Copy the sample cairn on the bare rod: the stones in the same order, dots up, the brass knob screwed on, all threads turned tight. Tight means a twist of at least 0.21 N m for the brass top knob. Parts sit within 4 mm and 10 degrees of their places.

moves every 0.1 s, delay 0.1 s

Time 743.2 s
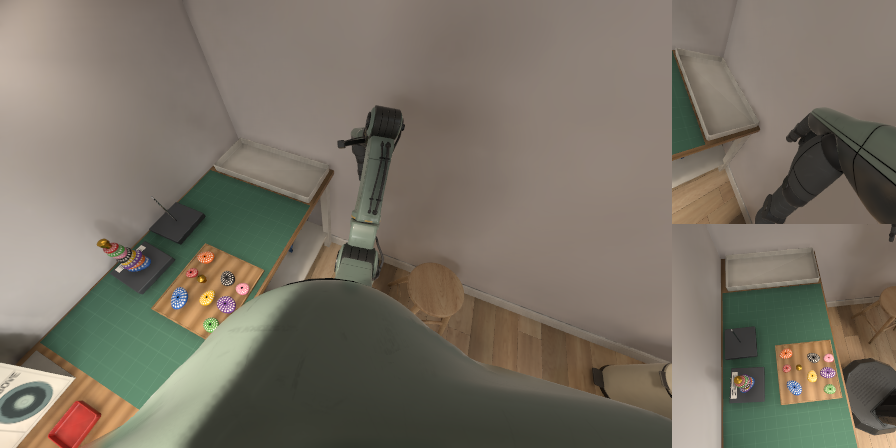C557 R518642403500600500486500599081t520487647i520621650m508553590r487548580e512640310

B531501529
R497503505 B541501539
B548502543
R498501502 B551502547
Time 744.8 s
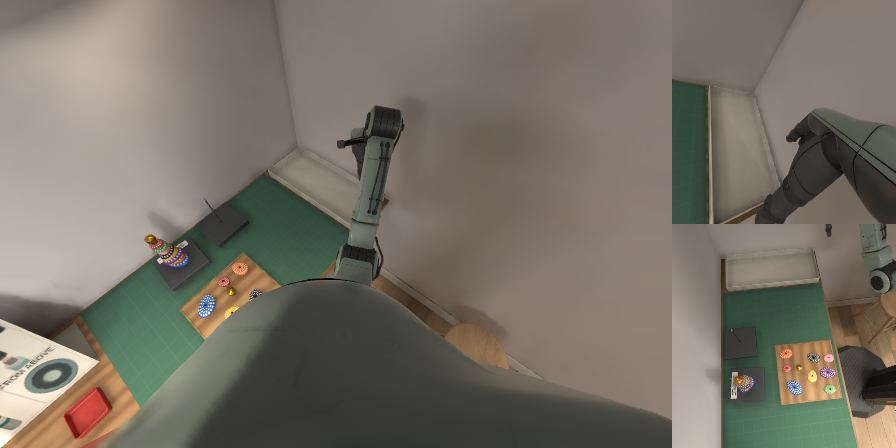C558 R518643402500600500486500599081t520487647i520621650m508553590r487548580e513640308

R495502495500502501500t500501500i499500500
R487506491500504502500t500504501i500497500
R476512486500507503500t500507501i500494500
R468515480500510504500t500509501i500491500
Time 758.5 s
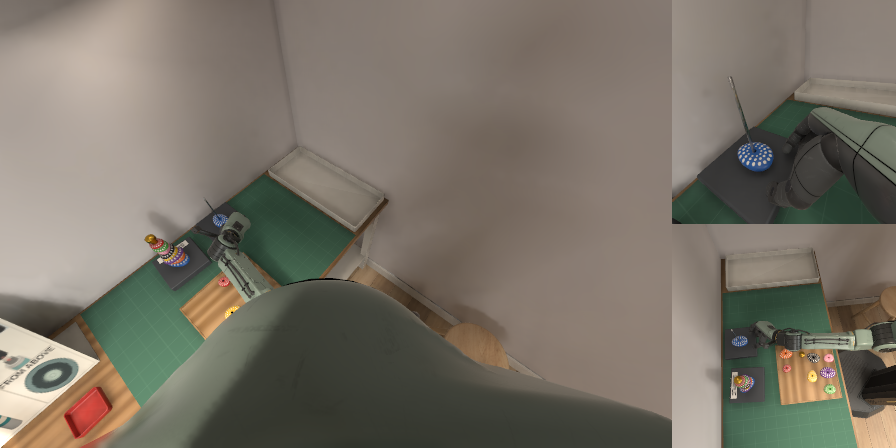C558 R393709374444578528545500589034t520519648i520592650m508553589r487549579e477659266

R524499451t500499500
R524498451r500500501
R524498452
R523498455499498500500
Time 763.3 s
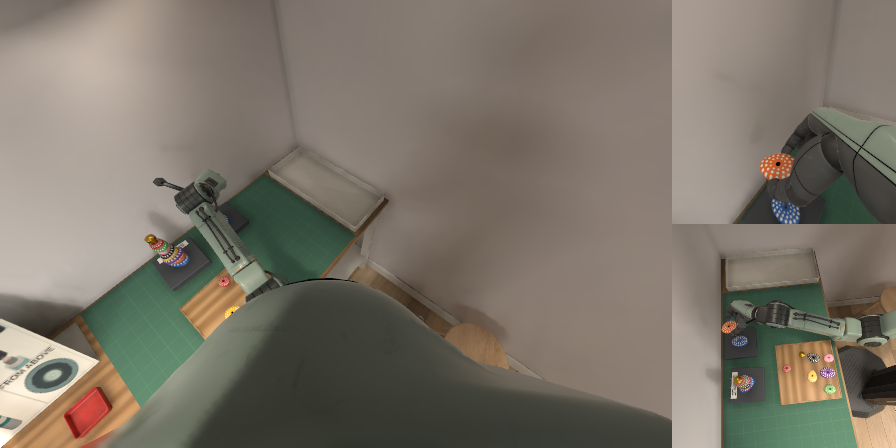C558 R379667390441578520533500594028t520523649i519587650m508554576r487551568e461647286

hold
hold
R500504498
R500508498
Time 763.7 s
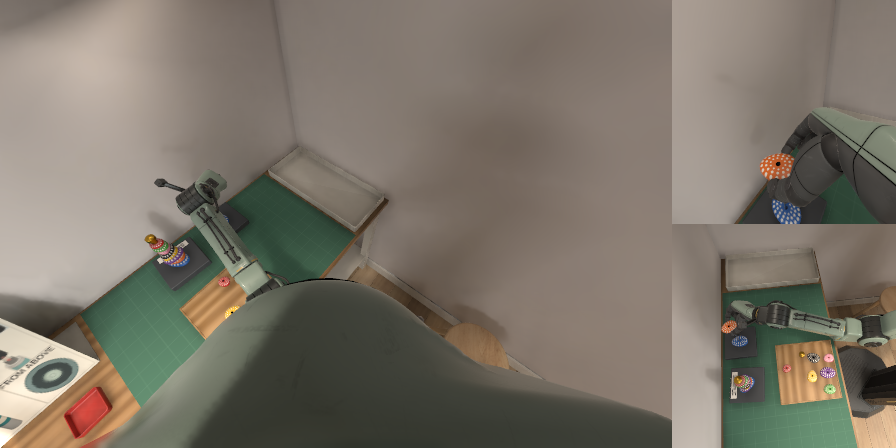C558 R379668390440577521533500594028t520523649i519587650m508554576r487551568e462647286

R500509498
R500509499
R500512500
R501517500
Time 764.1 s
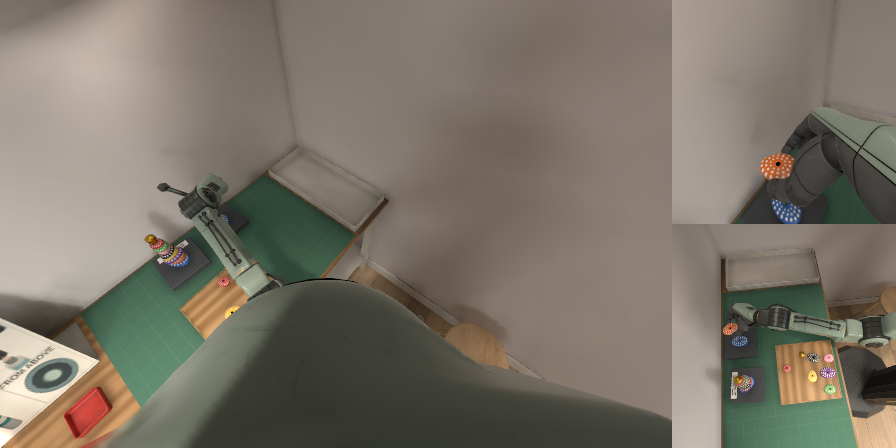C558 R378672389440578521533500594028t520523649i519587650m508554576r487551568e462648285

R501526500
R500537499
R500544500
R500546500
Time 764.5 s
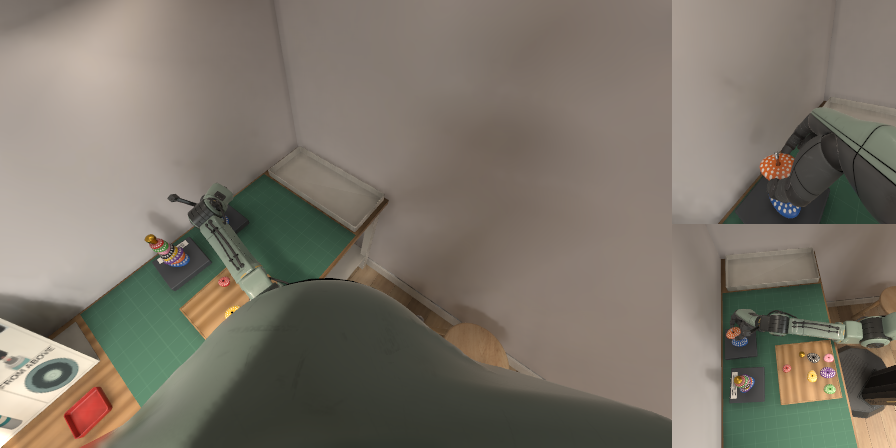C558 R378688389440578521533500594028t520523649i519587650m508554576r487551568e463649284

R501543500
R501538499500500500500t501515497i502485497r500501499
R500526499t501505499i501495499r500500499
R500515500t500499500i500501500r500499500
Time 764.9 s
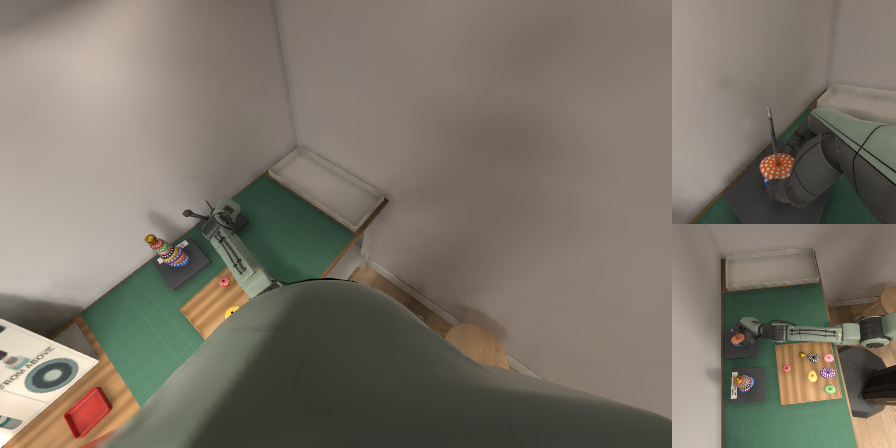C558 R378705389440578520533500595029t520523649i519587650m508554576r487552567e463649285

R500506500r500499501
Rt500499500i500501500
hold
Rt500497500i500503500
Rt500496500i500505500m500499504r500499503
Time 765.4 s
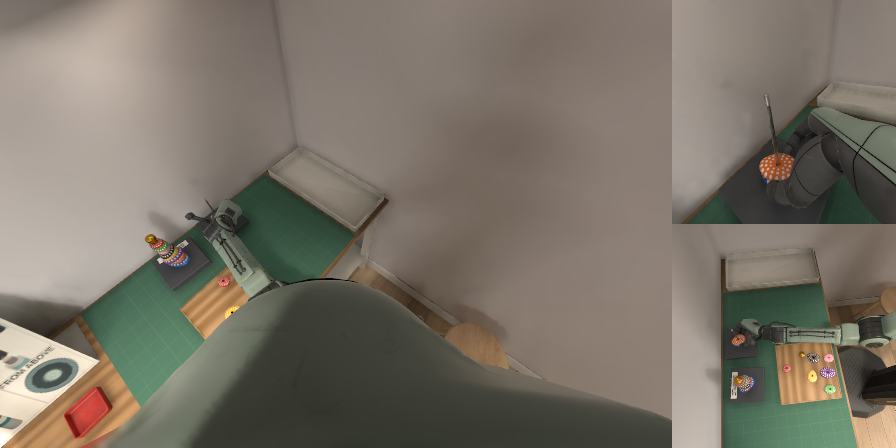C558 R378706389440578521533500594032t520521649i519590650m508554576r487551568e462648285

Rt500497500m500499508r500499506
Rt500499500m500498509r500499507
R500495500m500500507r500499507e500495500
R500488500m500500505r500499505e500488500
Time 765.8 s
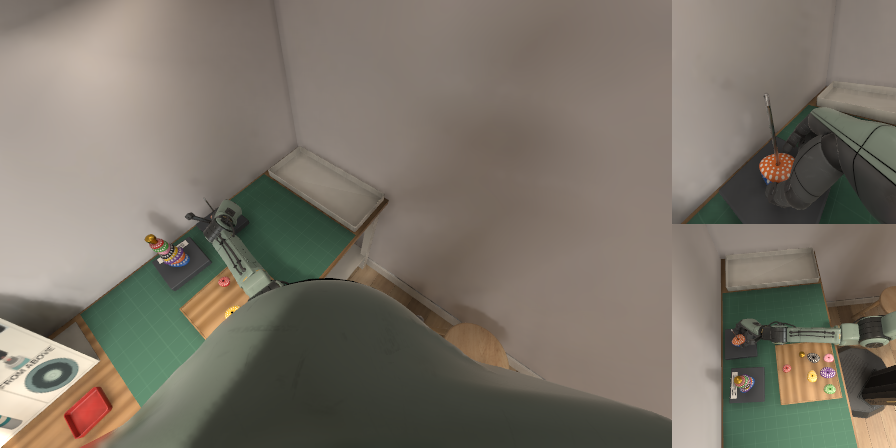C558 R378706389440578521533500594036t520518649i519594650m508552586r487549576e462648285

R500480500e500482500
R501475500m500500502r500500502e501480499
R501475500e501480499
R500479500e500480500
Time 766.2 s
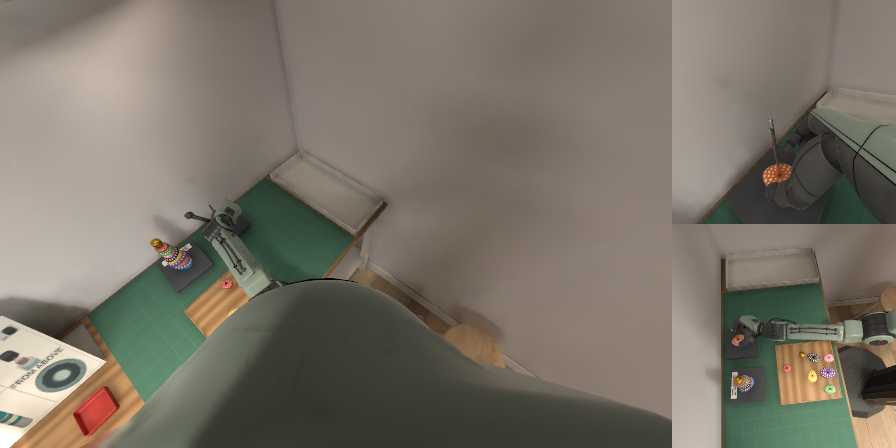C558 R379705389440578521533500594036t520518649i519594650m508552589r487548580e463649285

R499480500e500480500
R499481500e500480500
R500484500e500480501
R501490500e499483501
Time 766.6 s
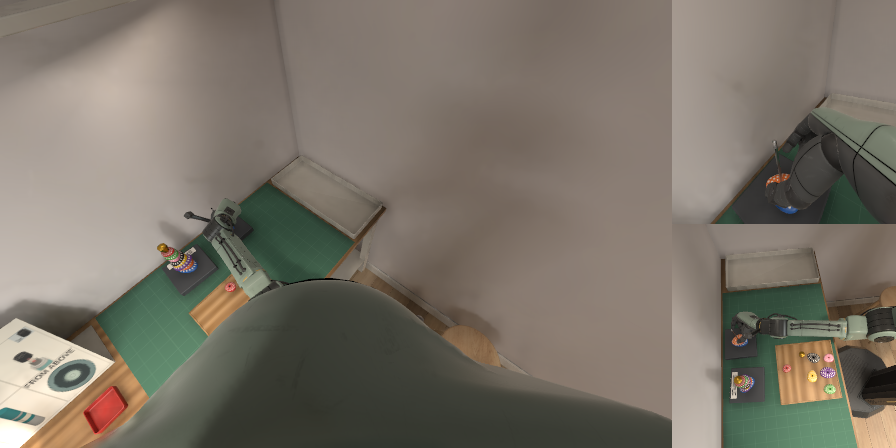C558 R378705389440578521533500594036t520518649i519594650m508552589r487549580e462648285

hold
hold
hold
hold
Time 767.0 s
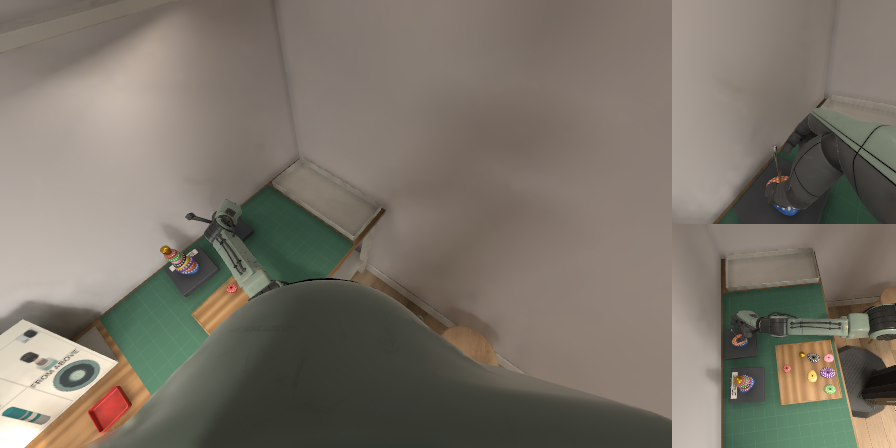C558 R379706389440578521533500594036t520518649i519594650m508552589r487549580e462648285

hold
R506500495
R512502488500502500500t500499500i500501500
R516505475500504499500
